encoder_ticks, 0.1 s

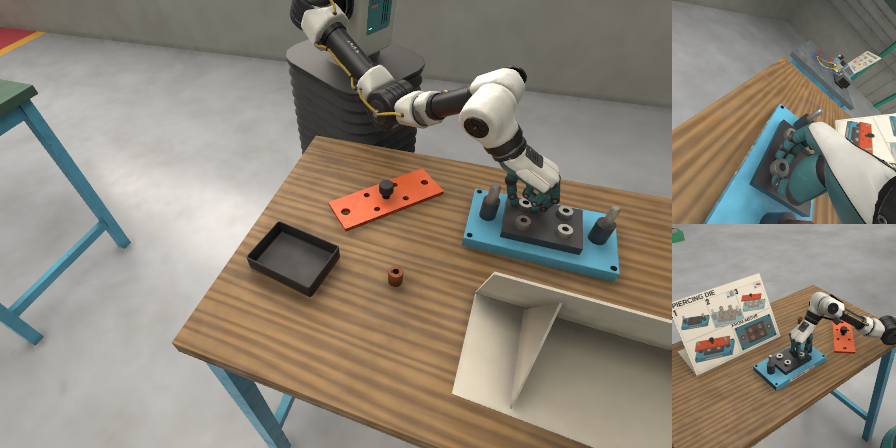R joints 65 0 67 19 -89 -25, 710 -176 58, 3 2 -100, 86 50 4, 21, tips 14 28 124, 23 64 125, 6 64 125, -10 43 56, -22 42 51. Torso joints 239. Base. Camera 938 -792 637, -56 38 -74, 63 78 -7
2790,2054,2806,2264,1032,1765,21,14,28,124,23,64,125,6,64,125,-10,43,56,-22,42,51,239,0,0,2048

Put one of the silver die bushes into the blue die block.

2790,2053,2807,2264,1031,1765,6,15,37,121,23,59,124,5,59,124,-10,43,56,-21,41,52,239,0,0,2048
